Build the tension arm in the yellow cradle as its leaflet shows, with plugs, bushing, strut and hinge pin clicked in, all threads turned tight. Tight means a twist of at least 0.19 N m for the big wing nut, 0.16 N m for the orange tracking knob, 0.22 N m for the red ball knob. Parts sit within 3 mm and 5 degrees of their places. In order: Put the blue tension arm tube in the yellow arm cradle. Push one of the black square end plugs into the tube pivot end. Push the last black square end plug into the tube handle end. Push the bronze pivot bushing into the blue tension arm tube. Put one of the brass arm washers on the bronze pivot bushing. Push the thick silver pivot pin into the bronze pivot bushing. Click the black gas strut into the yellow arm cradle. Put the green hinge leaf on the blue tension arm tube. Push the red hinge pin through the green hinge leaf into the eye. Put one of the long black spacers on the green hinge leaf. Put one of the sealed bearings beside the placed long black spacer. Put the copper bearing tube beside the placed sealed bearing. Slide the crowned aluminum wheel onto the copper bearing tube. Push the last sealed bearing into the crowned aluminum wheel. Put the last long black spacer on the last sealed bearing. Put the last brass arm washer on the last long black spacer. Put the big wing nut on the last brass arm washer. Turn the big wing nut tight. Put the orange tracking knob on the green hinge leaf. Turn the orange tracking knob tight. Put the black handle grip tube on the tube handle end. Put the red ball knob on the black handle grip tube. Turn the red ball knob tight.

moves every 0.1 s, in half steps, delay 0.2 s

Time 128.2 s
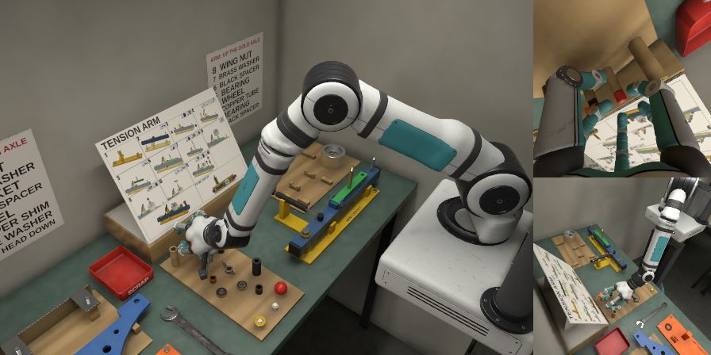C538 R452719469449564558457423548063t500451646i523493646m520528646r480528646l476493646e531588428

hold
Ri493502500l507502500
Ri490503498l510503498
Ri489503497l511503497
Ri488504495l512504495
Ri488504494l512504495
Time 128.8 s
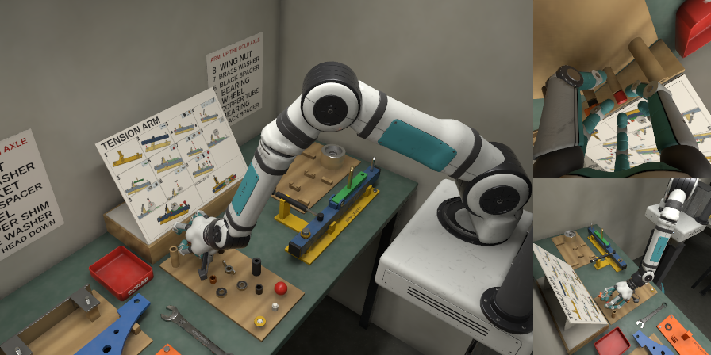C538 R452720469449564558457423548063t500451646i518494646m520528646r480528646l481494646e530589428

Ri487504493l512503494
Ri488502494l512502494
hold
hold
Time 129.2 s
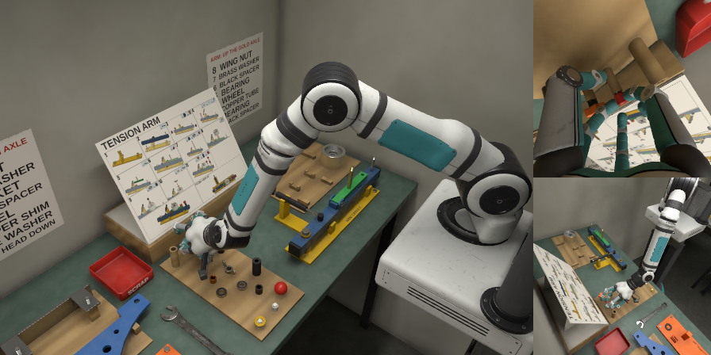C538 R452720469449564558457423548063t500451646i514497645m520528646r480528646l487497645e530589428

R502480501
R502462501i487502493
R504450502
R507446503498502499500
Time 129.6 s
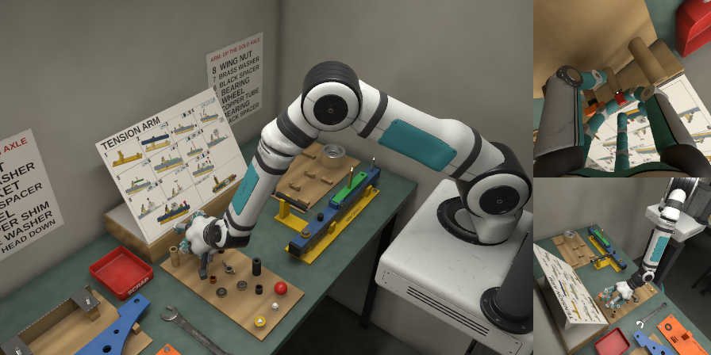C538 R452718469449564558457423548063t500451646i514497645m520528646r480528646l487498645e531588428

R519444512484512496500
R533450520472520490500
R536466524470524489500
R535484521472524490500
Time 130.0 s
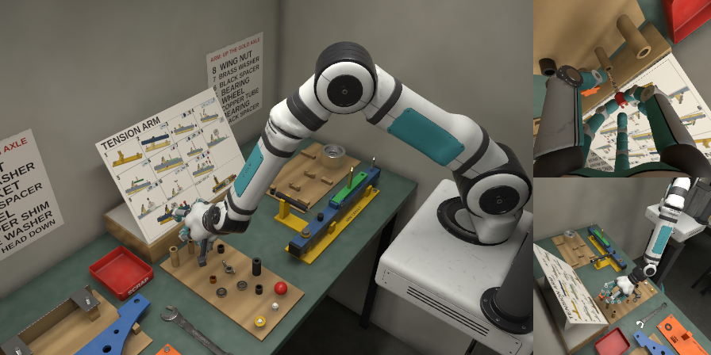C538 R453707470452568556458426553063t500451646i514497645m520528646r480528646l487498645e537578428

R535494521472524490500
R535494521473526491500
R536492522473528491500
R543494522474530489500
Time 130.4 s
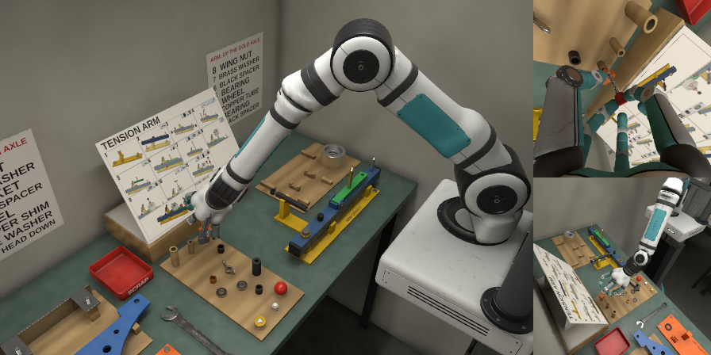C538 R461703475467582547465444575063t500451646i514497645m520528646r480528646l487498645e543571433

R545494523472532488500
R545494523472534488500
R556494528471544488500
R577492534468560484500
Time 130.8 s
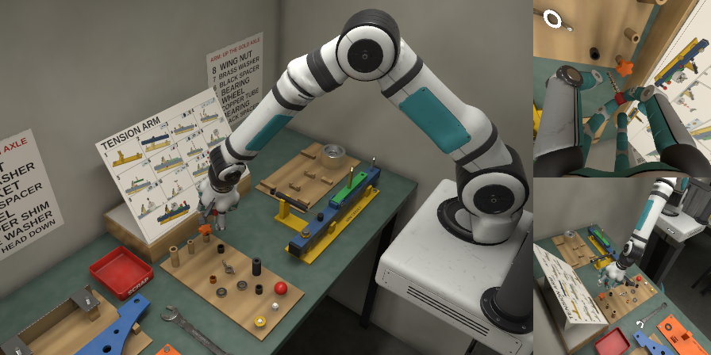C538 R470702479483592535480462590063t500451646i514497645m520528646r480528646l486498645e546569438

R592492539466570483500
R597492537469576485500
R601492534478578486500
R602490530485576489500
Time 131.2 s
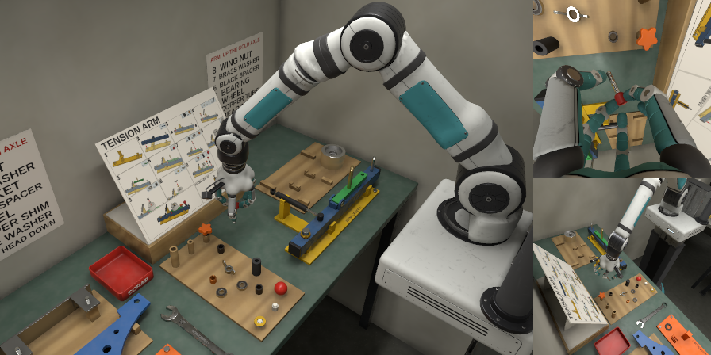C538 R486701486504599514518485597063t500451646i514497645m520528646r480528646l486498645e550568446

R604490526490576494500
R605492523494576500500
R607492519496574505500
R609492515497574512500
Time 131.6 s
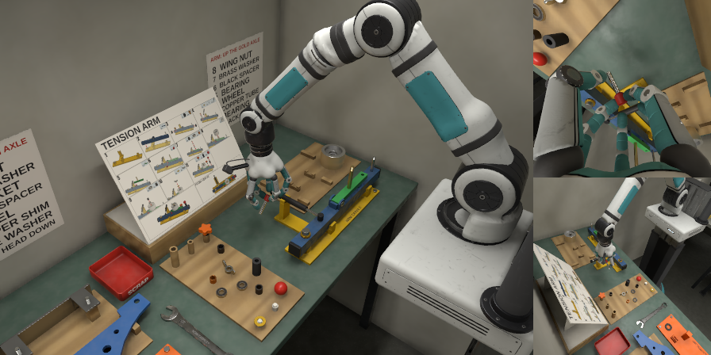C538 R508700492513599495569495572063t500451646i514497645m520528646r480528646l486498645e558564454

R609492509499576517500
R609494505499576523500
R600496501497568527500
R581502499495552526500
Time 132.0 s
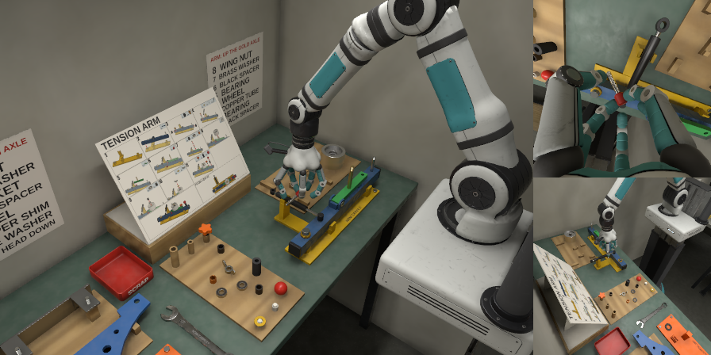C538 R531698495499599488598504521063t500451646i514497645m520528646r480528646l486498645e574555457

R566506497496542524500
R560508497496540524500
R557508494495536526500
R555512493495534526500
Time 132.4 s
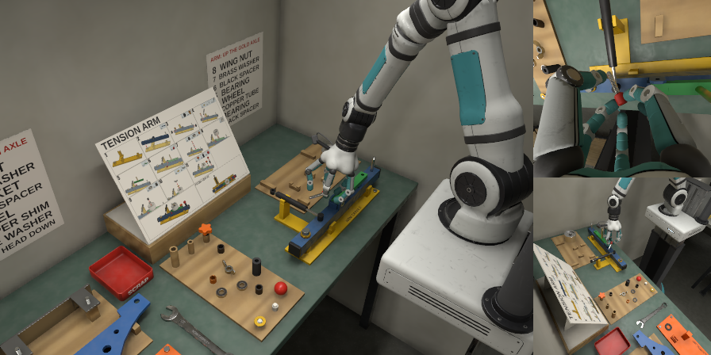C538 R549699495474596491595524478063t500451646i514498645m520528646r480528646l486498645e589550457

R552512494495534528500
R552514494494534530500
R558526492492534536500
R563540490488534543500
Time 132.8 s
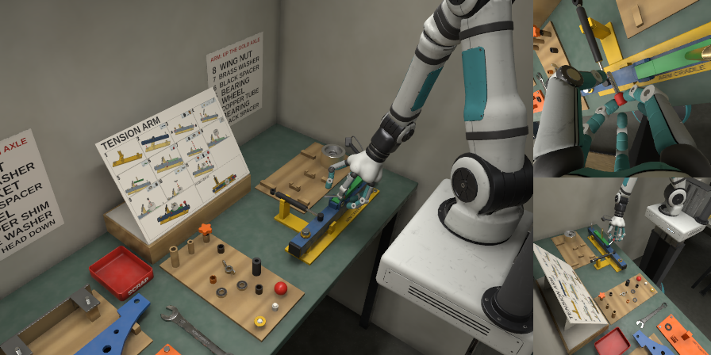C538 R560701494453588498578540452063t500451646i514498645m520528646r480528646l486498645e599550461

R555546493490530539500
R539548495492522529500
R522544494495512517500
R509532495499506508500
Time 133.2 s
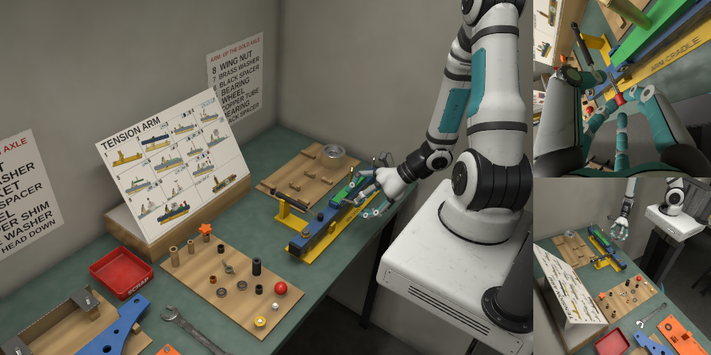C538 R572708492430571506549555432063t500451646i514498645m520528646r480528646l486498645e615562479

R501518498
hold
hold
hold
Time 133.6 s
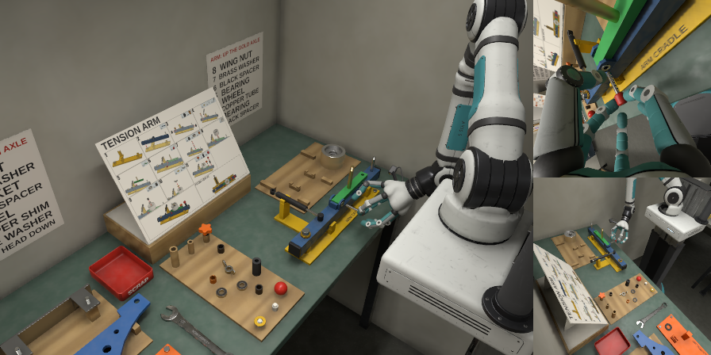C538 R575716492424565510540557428063t500451646i514498645m520528646r480528646l486498645e623573488

hold
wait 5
R499500497
R497500497
hold
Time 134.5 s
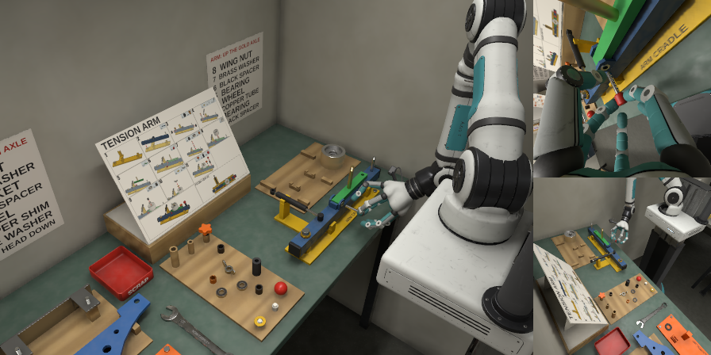C538 R575716492425565510540557428063t500451646i514498645m520528646r480528646l486498645e622573488

hold
hold
R497498503
R491498505502502501500
R489498506
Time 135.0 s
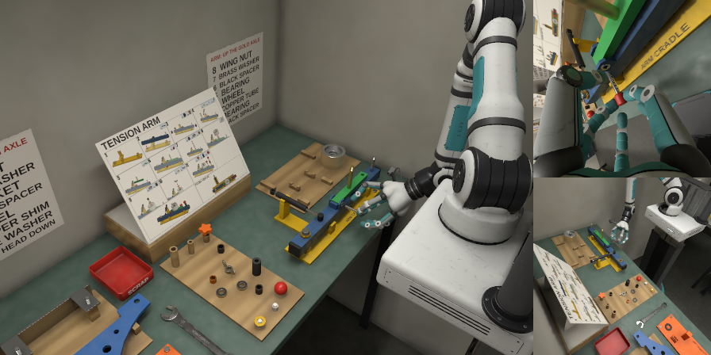C538 R574716492425565510540557428063t500451646i514498645m520528646r480528646l486498645e622573488

R491498505499502502500
R491498505
R491498507500500500500
R487498510
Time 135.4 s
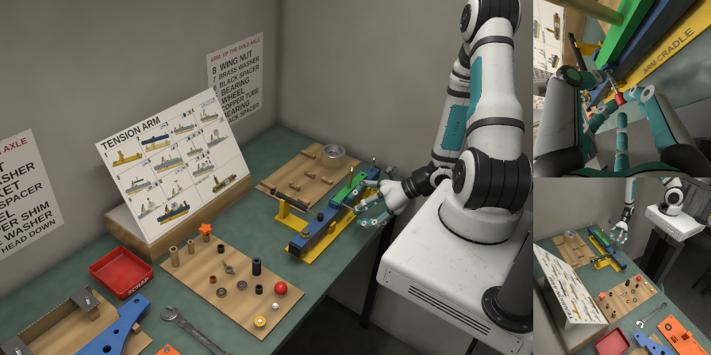C538 R572716493424565511539557428063t500451646i514498645m520528646r480528646l486498645e620574489

R485498511
R485498511
R488498508
R493500506
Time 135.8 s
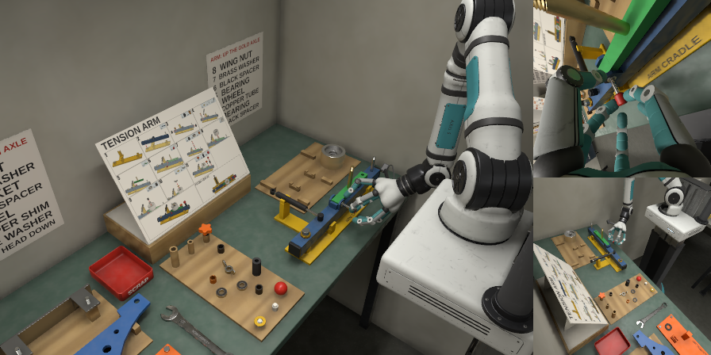C538 R569716496425565510539557428063t500451646i514498645m520528646r480528646l486498645e617573489

hold
hold
R498498499
Ri505498500m504505500r505493501l494498500
Ri507498500r504494501l493498500
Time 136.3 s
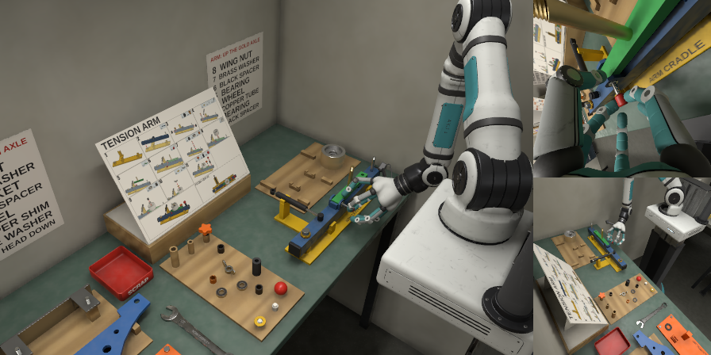C538 R568716497425565511539557428063t500451646i514499645m520528646r480528646l486499645e615574489

Ri507498500r504494501l493498500
Ri507497499r505492499l493497500
Ri508495500r505493499l493496499
Ri507495502l493495500
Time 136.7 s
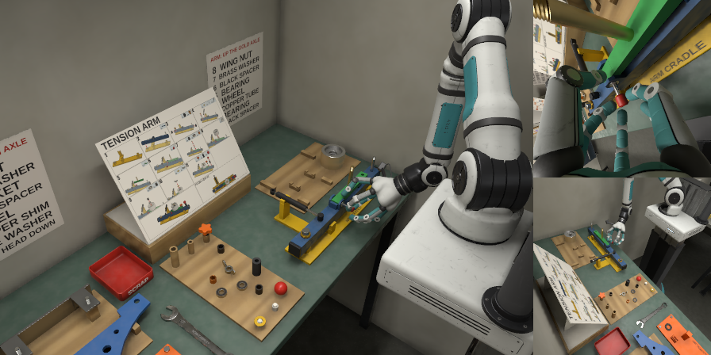C538 R568716497424565511539557428063t500451646i519498644m524532646r483523648l481498645e615573489

Rl490494501
Ri502498502l489494502
Rl489495502
hold
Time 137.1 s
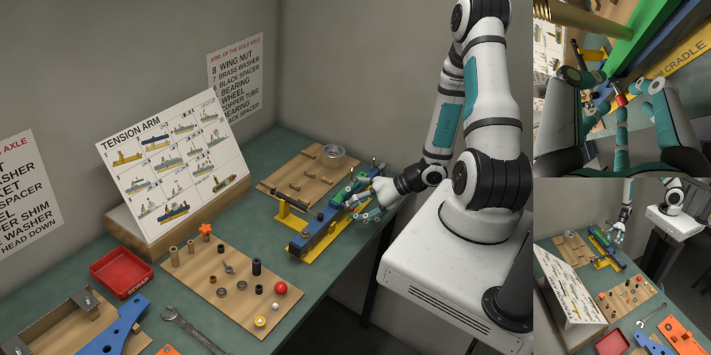C538 R568716497424565511539557428058t500451646i527492646m524533646r488516647l472492644e615573489

hold
R506498496507496499500
R511496494516490498500
R510492496529482499500
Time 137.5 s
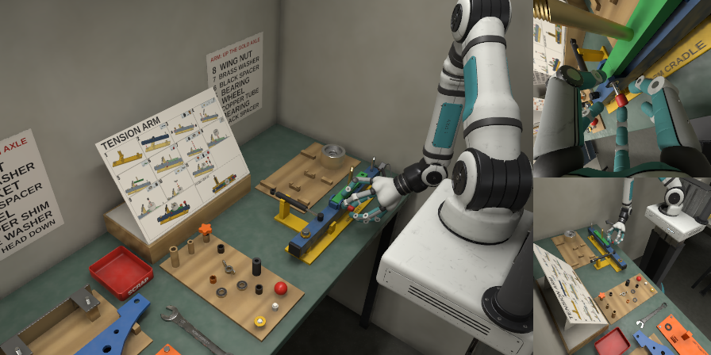C538 R568716497424565511539557428058t500451646i528492646m524533646r488516647l462488646e615573489

R507488499542474498500
R506488500545472495500
R506490502543472496500
R504492502536476498500
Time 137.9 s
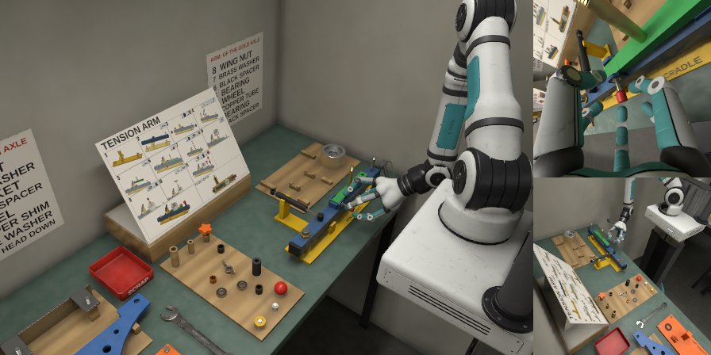C538 R570714496424563514548570448058t500451646i528492646m524533646r488516647l462488646e618573488

R502494501529482499500
R496496505517490501500
R487496510506496500500
R484498513
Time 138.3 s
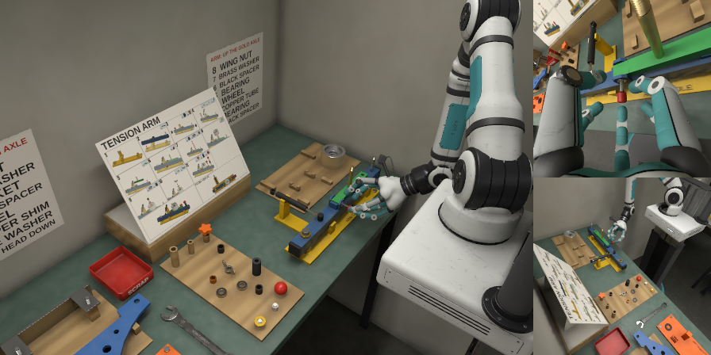C538 R570712497422560518557579479058t500451646i528492646m524533646r488516647l462488646e619573488

R481498514
R478500517r500497500
R474502520r502493499
R472504521r502491500
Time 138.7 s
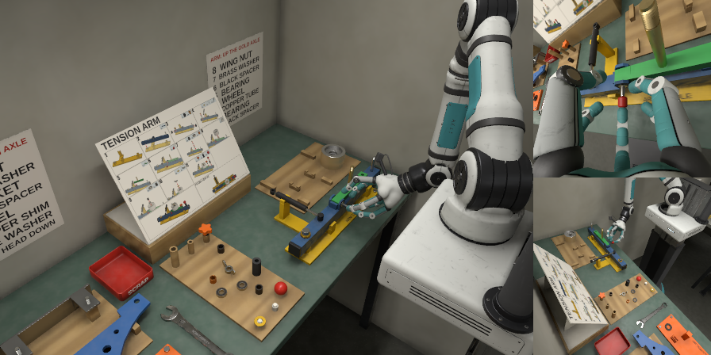C538 R569712499422560517558580482060t500451646i528492646m524533646r487520647l462488646e617572488

R469504522r501491500
Rr500491500
R471506518r500490500
Rr501490500
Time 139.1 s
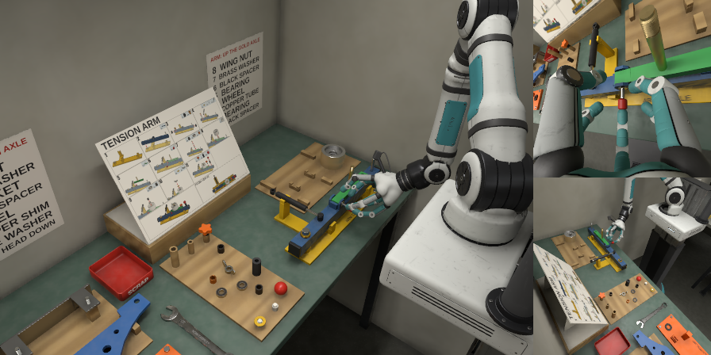C538 R568711500423562516559578481063t500451646i528492646m524533646r484523648l462488646e615571487

hold
hold
Rr503490499
Rr502491500
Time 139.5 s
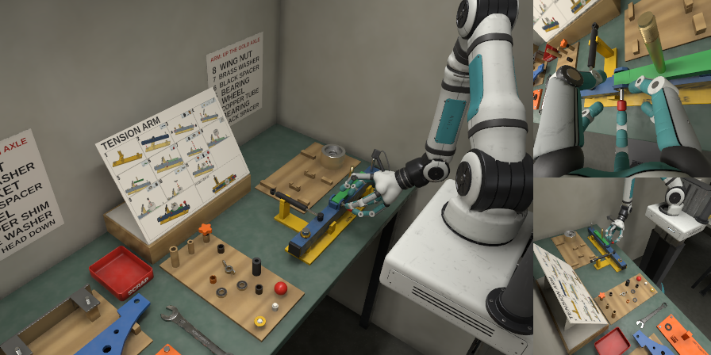C538 R568711501424563516560578481065t500451646i528492646m524533646r480524649l462488646e614571487

Rr500492500
hold
Rr499492499
R493502501
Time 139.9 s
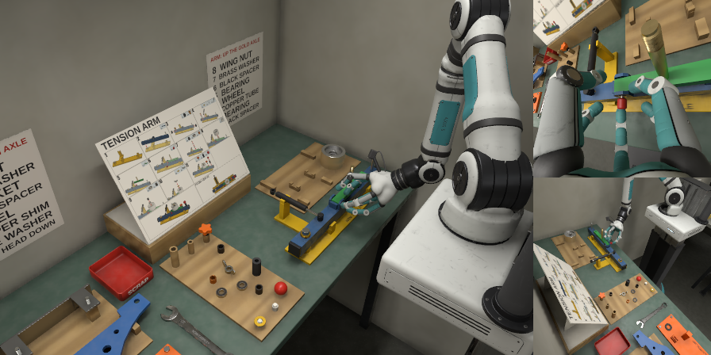C538 R565712502423561517558579482062t500451646i528492646m524533646r483520649l462488646e613572488

R500502496501504503500r500492499
R504502491r500492500
R498502495501502503500
R490500504501502503500r500494499
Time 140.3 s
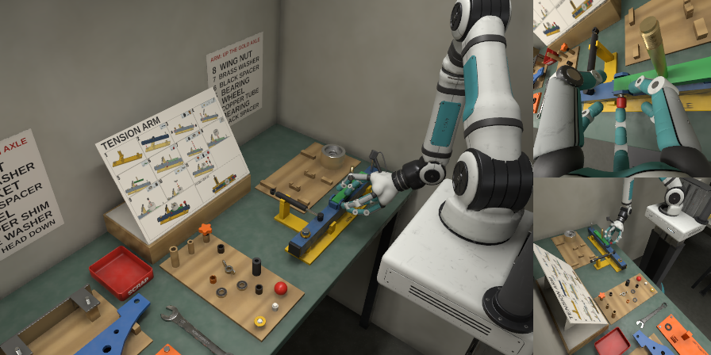C538 R566712502422560518558580482061t500451646i528492646m524533646r483518650l462488646e614573488

R485498509r500494499
R482500512r500492499
R482500512
R481500514
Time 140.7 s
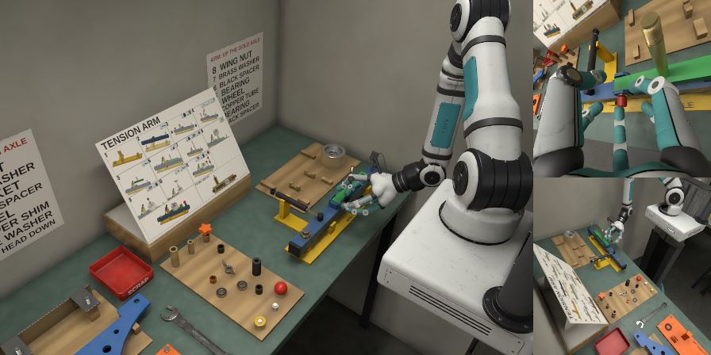C538 R565712502422560519557580482060t500451646i528492646m524533646r482516651l462488646e614573489

R487502510r504493498
Rr502495499
Ri499500500m503497501r502495499
Rm505496502r502494499
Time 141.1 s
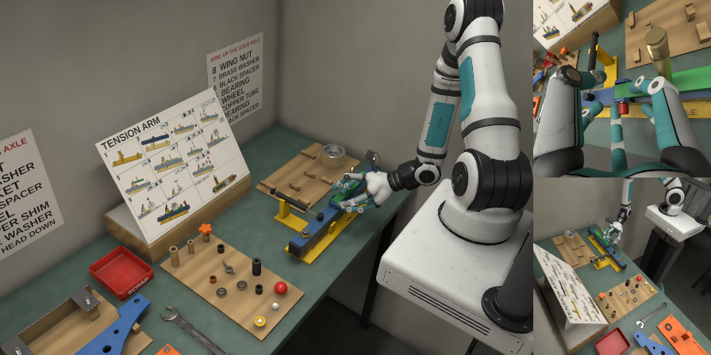C538 R562713503422560519557580481060t500451646i528491646m522535646r478509651l462488646e611573489

Rm507494502r501495499
Rm509493502r501495499
Rm510493501r500496499
Rm511494500r500497499
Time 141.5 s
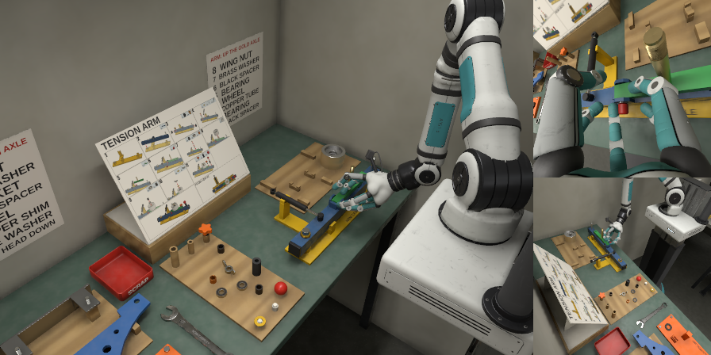C538 R563712503422560519557580481058t500451646i527491646m522534647r479504650l462488646e611573489

Rm511494498
Rm511495497
R498498504i501500500m511496497
R510492496m509495498
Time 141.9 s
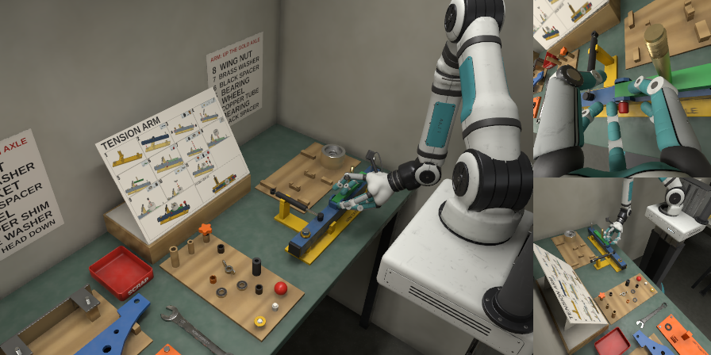C538 R563713503422560519557580481058t500451646i527491646m524533647r479500649l462488646e611573489

R518484488503498499500m506495500
R513464484498498488500m497500501
R502446486493500475500m493503502
R486452487491500464500m493504501
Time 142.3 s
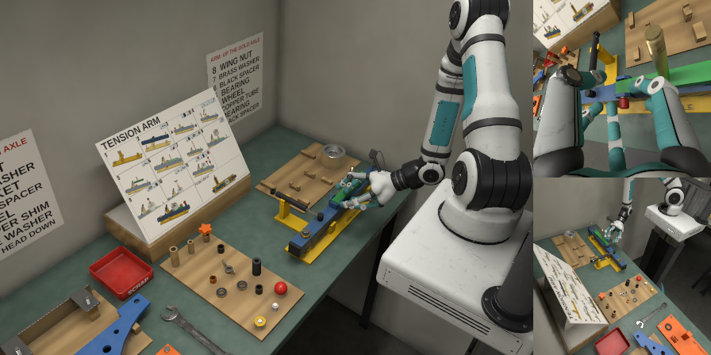C538 R565710501423561519558579481060t500451646i527491646m533529645r479500649l462488646e613572488

R475468492490500457500m495502501
R472478495489500454500
R479482498490500461500m499500500
R487486499494500474500
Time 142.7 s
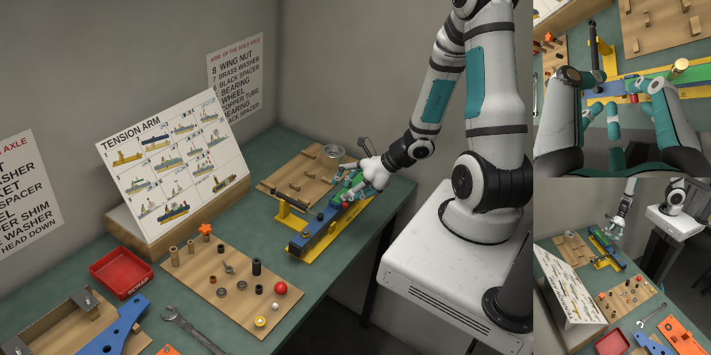C538 R562702499443581514578558476059t500451646i528491646m525533647r479500649l462488646e603554468

R492490499495500481500
R491492501494500482500
R489492500494500482500
R490492498494500482500
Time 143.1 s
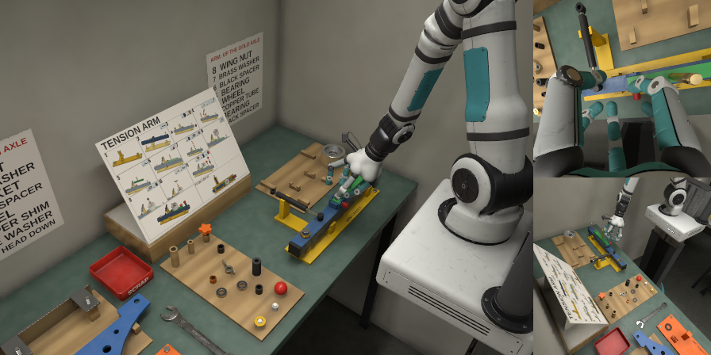C538 R559700499461592510588540474058t500451646i528491646m524533646r479500649l462488646e597548457

R490490498496500483500
R490490498496502483500
R490492498495502481500
R490492498494500478500
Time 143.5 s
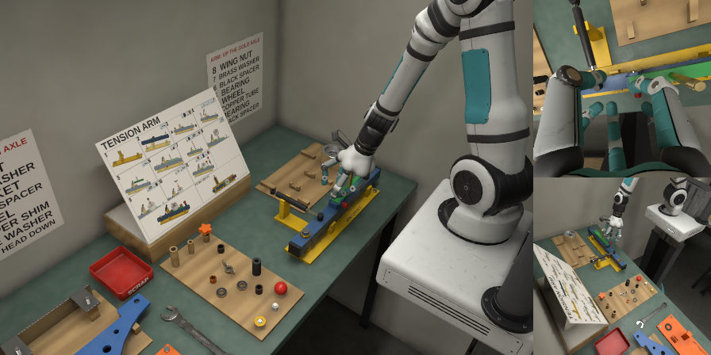C538 R557698499474596506592527473058t500451646i528491646m524533646r479500649l462488646e594547454

R490492498496500479500
R492492499495500481500
R492492499495500481500
R494492500496500483500
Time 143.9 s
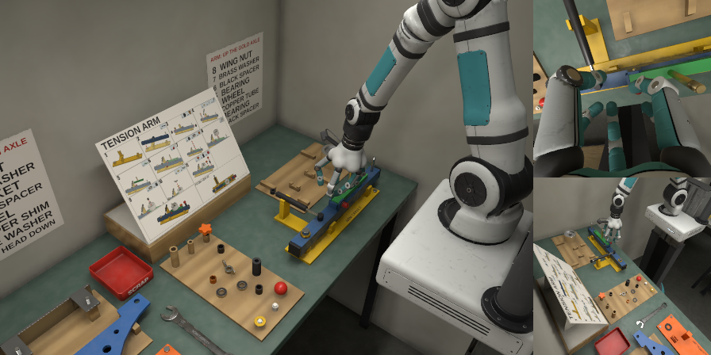C538 R555697498489599503595511472058t500451646i528491646m524533646r479500649l462488646e590547452

R496494498498502490500
hold
hold
hold
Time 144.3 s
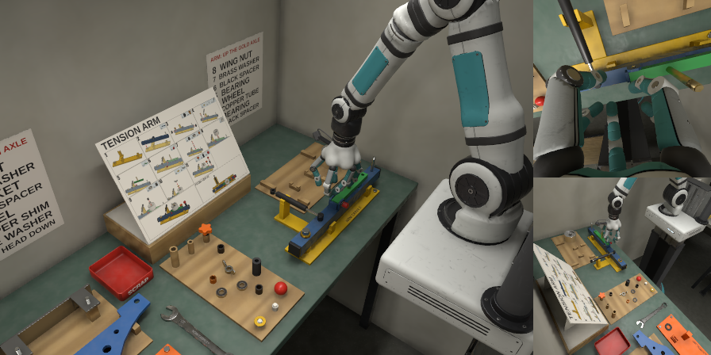C538 R553695498499600500596501471058t500451646i528491646m524533646r479500649l462488646e587548452

hold
R504500502
hold
hold
hold
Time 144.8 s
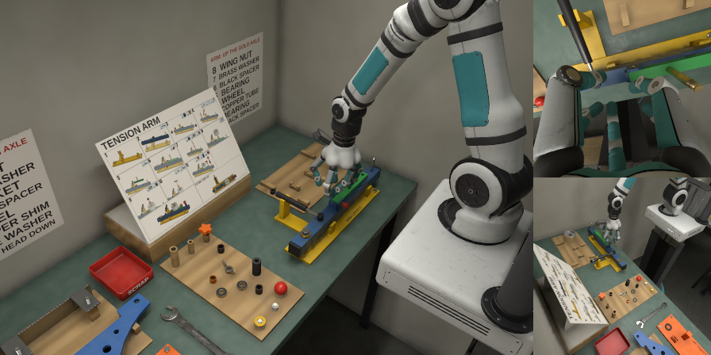C538 R554696498499600500596501471058t500451646i528491646m524533646r479500649l462488646e587548452

R493502486500488500500t500503500i559481500m500500496r503514493l445482496
R479506472500474500500t500506499i585472483m498498493r504524484l425476483
R463512454500460500500t500509494m496495489
R449516440500448500500t500511491m495493490
R441520429500440500500t500511488m497497494
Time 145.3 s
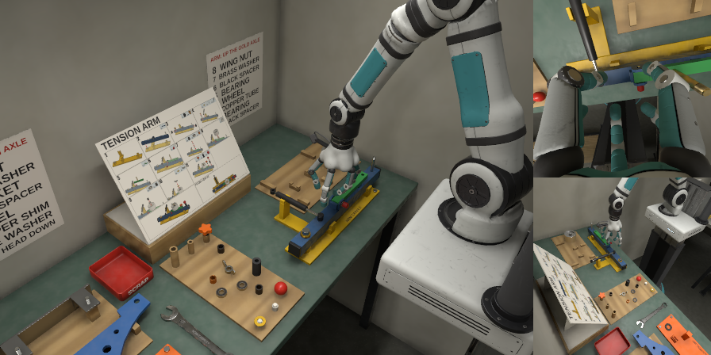C538 R551696496499600500598501481053t500454646i576475650m523531643r484509641l417473647e585548451

R438520426500434500500t500505494m497497497
R439522424500432500500t500502497
R437522423499432502500t500501498i501500499
R437520423499432502500t500503498
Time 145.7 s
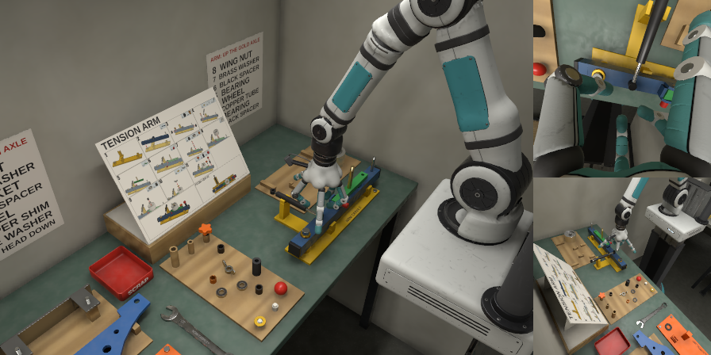C538 R538701481500600501597500525046t500467634i612463630m518526633r483523633l388464630e577550447

R437520423499432502500t500502500
R437522423499434502500t500502500i500500499m498497498r502498498l502500501
R436522425499434502500t500499500i501499498m500499500r500501500l500499500
R436520425500432500500t500500499i502499498m500499500r501500500l499500500
